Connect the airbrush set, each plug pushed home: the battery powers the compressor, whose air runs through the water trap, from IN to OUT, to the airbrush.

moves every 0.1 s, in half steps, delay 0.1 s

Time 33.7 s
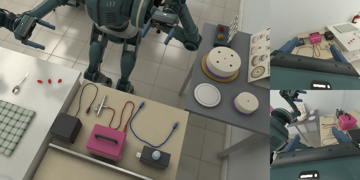C561 R414680419594529481480502402110e357720480 L532669410453531417422529556110e594718454

hold
R500496500 L500496500
R500484500e500484500 L500484500e500484500
R500468500e500468500 L500468500e500470500
R500456500e500456500 L500456500e500456500
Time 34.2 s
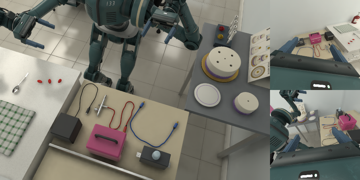C561 R414678419594529481480502402110e357718480 L532666410453531417422529556110e594716454

R500448500e500450496 L500448500e503446499
R500448500e500452496 L500448500e503446499
R500456500e500458500 L500456500e500456500
R500460500e499460502 L500460500e498460499
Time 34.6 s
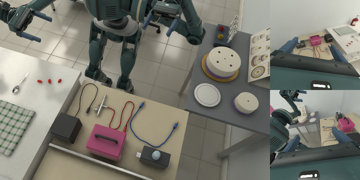C561 R414667419594529481480502402110e357708480 L532655410453531417422529556110e594705453

R500460500e499460502 L500460500e500460500
R500460500e500460500 L500460500e500462500
R500460500e500460500 L500460500e500462500
R500464500e499462502 L500464500e499464502
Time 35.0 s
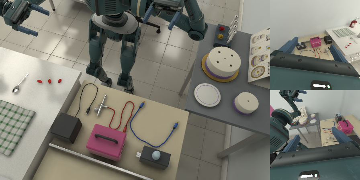C561 R414658419594529481480502402110e357699480 L532646410453531417422529556110e594696453

R500474500e500470506 L500474500e497476503
R500488500e500484504 L500488500e495490502
hold
hold
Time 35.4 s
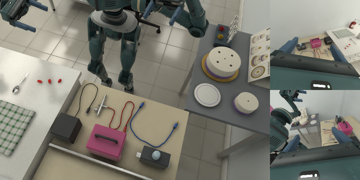C561 R414654419594529481480502402110e357693481 L532642410453531417422529556110e594691454

R500498500 L500498500
hold
hold
B501502500
B503506501
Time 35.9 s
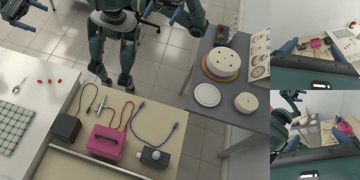C561 R414653419594529481480502402110e357693481 L532642410453531417422529556110e594691454

B505510502
B506514503
B508519504
B510523504
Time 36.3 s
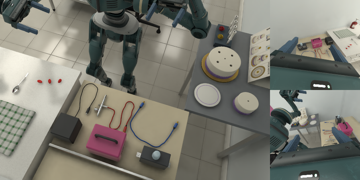C561 R418653416594529482480502402110e360693477 L535642408453531417422529555110e597691451

B512526505
B513528505
B514531506
B515534506
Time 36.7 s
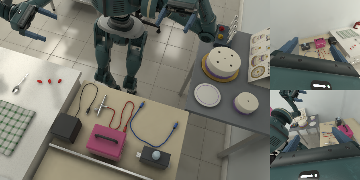C561 R428653406594529483481502402110e370693467 L545642400454531417421529554110e607691444

B516536507
B516537507
B517537507
B517537507
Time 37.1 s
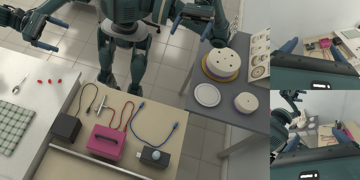C561 R442653394594529485483502401110e383693453 L560642390456531416420529552110e620691435

B517537507
B516537507
B515535507
B515533507
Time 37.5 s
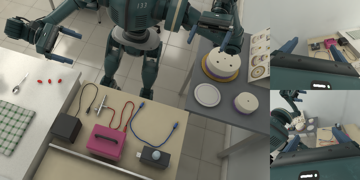C561 R457653380595529487486502401110e397693438 L575642379458531415419529551110e635691426

B514531506
B513529505
B511525505
B510521504
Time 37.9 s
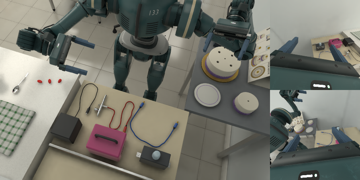C561 R471653370595529489487502401110e409693426 L589642370459531414418529549110e647691418

B508518504
B506514503
B504510502
B502505501
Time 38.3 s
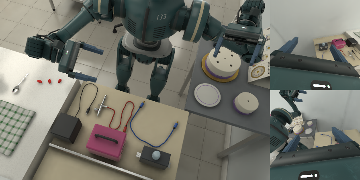C561 R479653363595529490489502401110e416693419 L597642365460531413417529548110e654691414

hold
hold
hold
hold
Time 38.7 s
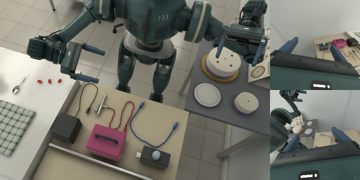C561 R480653363595529490489502401110e417693418 L598642365461531413417529548110e656691414

R496512498505506504460 L498508488504500506460
R494522498508510507460 L495514481509500510460
R494516498507506505460 L496510488508500507460e495506491
R498506499502502501460 L499504497503500503468e489506478
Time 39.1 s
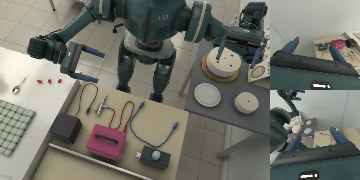C561 R479656362594532487485505401095e416693420 L597643363459532414416524549099e655692414

Le488506476
L500500500e487506473
Le487504473
R494516498507506505473 L497510486508498507462e488510478
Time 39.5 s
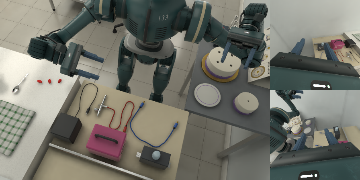C561 R479656362594533487484506401059e416693420 L597644362459532415416522549067e653693409

R486544497518520514500 L490530461521498522500e490518494
R476572495526532521500 L479550440532498533500
R467588495530540527500 L468562429539498537500
R461594499534546529500 L455570425543498537500e491516496
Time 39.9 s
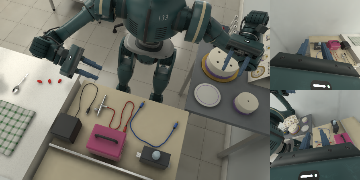C561 R476665361588543479470515406032e412693426 L595650355455538419414503550040e651697407

R455594503532548528500 L442576429544500535500e493506491
R451592508530550527500 L429578436542500530500
R448588516528552527500 L419578443540500523500
R446580521522552526500 L414576456536500517500e502464468
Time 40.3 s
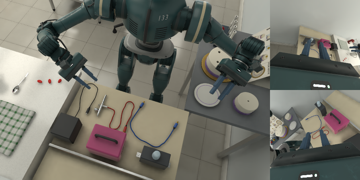C561 R467686362565567464435525428032e406691439 L582665339443549433418465545029e650697406

R447574524518550525500 L414572467532500511500e472498446
R447568528516550524500 L409568474531502508500e449524429
R443564535512554524500 L400568481529504503500e440522426
R442558541507556525500 L394572489529504499500e432524429
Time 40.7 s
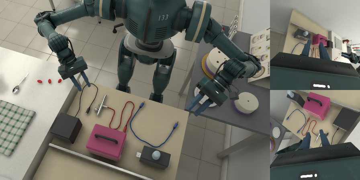C561 R456702367535582455409519463032e401688451 L563681331438559448422447534029e645695395

R448548542502550522500 L392572499526504495500e421532435
R457536537500542517500 L394574506521504491500e413536443
R469524528499530513500 L395576513518502488500
R482514518501518509500 L397576521516502483500
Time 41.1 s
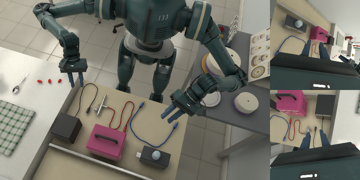C561 R444713375503587450400504500032e399683461 L540697330439570462421445526029e628702380

R493506508 L401578525511504479500
R497502501500502500500 L408584530505502476500
L418590531501502472500
L430594530494502467500
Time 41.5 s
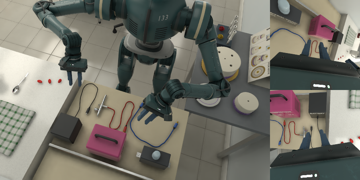C561 R442715377496587450400500509032e399683463 L519714334450581470413455522029e608707372

L442600526485502464500
L456602519478500463500
L471602512478500465500e446512504
L484594507479502472500e465496496
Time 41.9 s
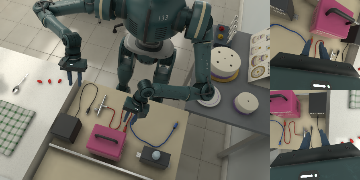C561 R442715377496587450400500509032e399683463 L505736339473588462405482526029e591711371

L492580503485502483500e481484488
L499562502493500491500e491492494
L499540502e497504503
L499524502
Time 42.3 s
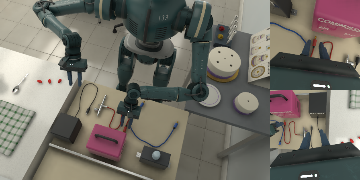C561 R442715377496587450400500509032e399682463 L503754340487587452404500527029e586710370

hold
hold
L500500500
hold
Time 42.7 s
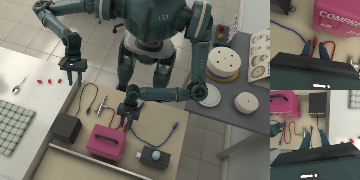C561 R442715377496587450400500509032e399682463 L503757340487587452404500527029e586711371

L500502500
L498506499
L497508497
L496510494e495494496
L496510494e496492494
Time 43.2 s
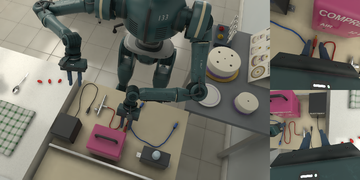C561 R442715377496587450400500509032e399682463 L502758340487587452404500527029e585711371

L497508497e497494497
L500510500e499498497
L500510500e499498497
L501512498e498498499
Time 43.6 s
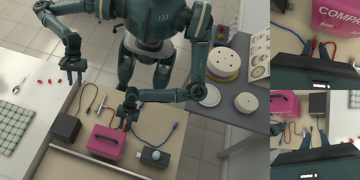C561 R442715377496587450400500509032e399682463 L502760339487587452404500527029e585710370

R500500500 L500512500e500498500
L500512500
L500510500
L500500500
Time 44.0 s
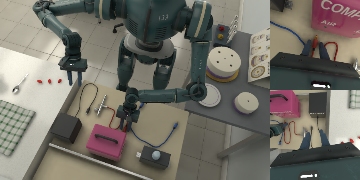C561 R442715377496586450400500509032e399682463 L502762339487587452404500527029e584709370

hold
hold
hold
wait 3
L502498501500498500471
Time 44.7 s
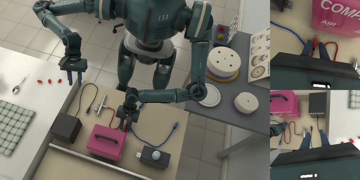C561 R442715377496587450400500509032e399682463 L502762339487587452404500527029e584710370

hold
hold
hold
hold
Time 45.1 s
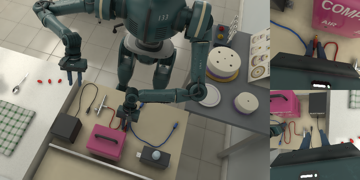C561 R442715377496586450400500509032e399682463 L502762339487587452403500526014e584710370

hold
L500498500
L500490500
L500478500
L503458499
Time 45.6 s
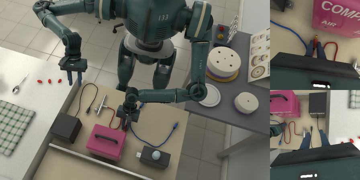C561 R442715377496587450400500509032e399682463 L502761339487587452403500526014e585709370

L508440497
L515420495
L522404494500502500500
L532396491
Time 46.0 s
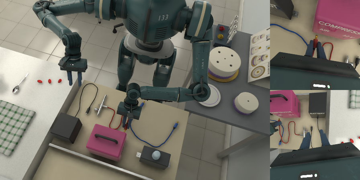C561 R442715377496587450400500509032e399682463 L504749339487587452403500526014e587705367

L539394490
L548402489
L555414486500502500500
L564448485
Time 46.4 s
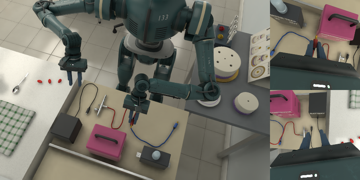C561 R442715377496586450400500509032e399682463 L512726337486586452404500527014e594695363

L569486485500502500500
L569530485500502500500
L564566487500504500500
L554588490
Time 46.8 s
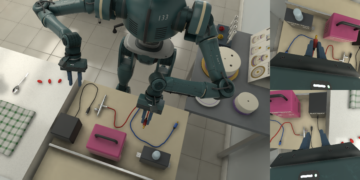C561 R442715377496586450400500509032e399682463 L527722334485586452404500529014e609693365

L543596489
L531590487
L520578482501502498500
L508558481
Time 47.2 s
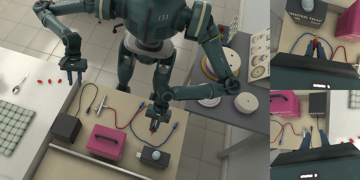C561 R442715377496587450400500509032e399682463 L536742331484586452405500530014e619699372

L499542482500500500500e496506500
L497526486
L497514490
L498506495
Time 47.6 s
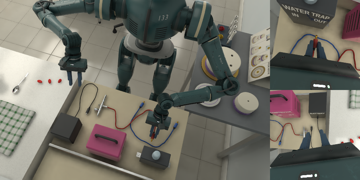C561 R442715377496587450400500509032e399682463 L537752327485587452405500531014e618701373

hold
hold
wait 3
L501500498
L498500495
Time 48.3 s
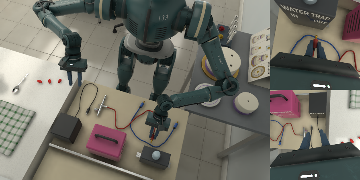C561 R442715377496586450400500509032e399682463 L537752326485587452405500531014e618701373

L497500492
L496500490
L497498490
L497498490
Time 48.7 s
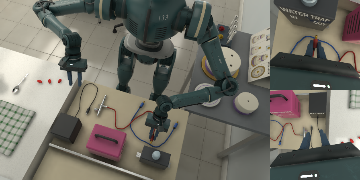C561 R442715377496587450400500509032e399682463 L536753325485587452405500531014e617701373

L497500490
L496500490
L496500490
L497498490500498500500
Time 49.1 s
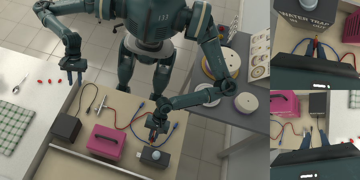C561 R442715377496587450400500509032e399682463 L536752323485587452405500531014e616701372

L497498492
L497500492
L497502490
L497502490
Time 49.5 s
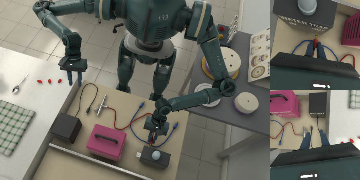C561 R442715377496587450400500509032e399682463 L535752321485587452405500530014e615701371

L497502490
L497502490
L497500490
L497500490
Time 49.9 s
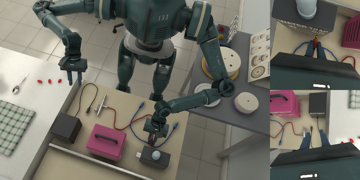C561 R442715377496587450400500509032e399682463 L534753319485587452405500530014e613701371

L496500490497500501500
L496500490
L497500486497500501500
L498500484496500500500
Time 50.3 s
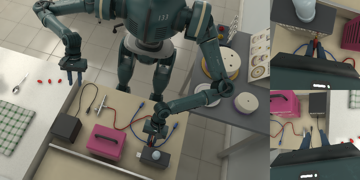C561 R442715378496586450400500509032e399682463 L534753317485586452405500530014e612701371

L496500483
L496500483497500501500
L496500479
L495500476
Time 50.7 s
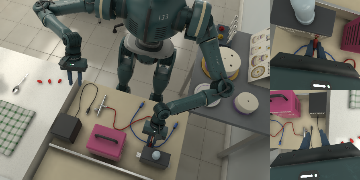C561 R442715378496586450400500509032e399682463 L533753316485586451405500530014e612701370

L493500474
L495500476
L494500472
L492500467
